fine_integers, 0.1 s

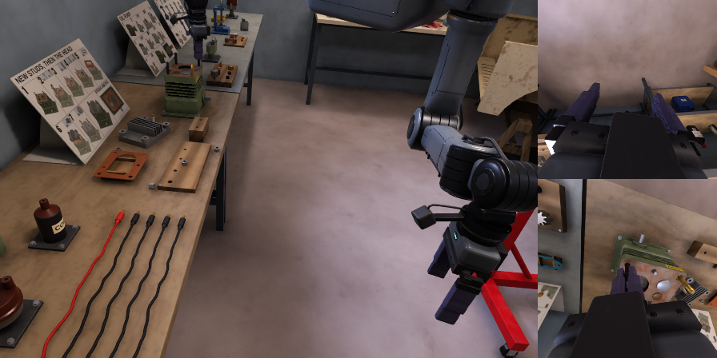R -51 -738 203, 0 1 -100, 39 92 0, 8. L 361 441 193, 13 -4 -99, 87 48 9, 94. Base. Camera 880 488 673, -63 -54 -57, -69 72 8
-5088,-73841,20323,-6311,-30718,-64,821,36143,44108,19288,15412,25896,473,9400,0,0,0

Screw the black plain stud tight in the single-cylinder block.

-5128,-73906,20327,-13424,-28321,44,22,36119,44096,19274,15414,25898,470,9400,-7,-10,-1
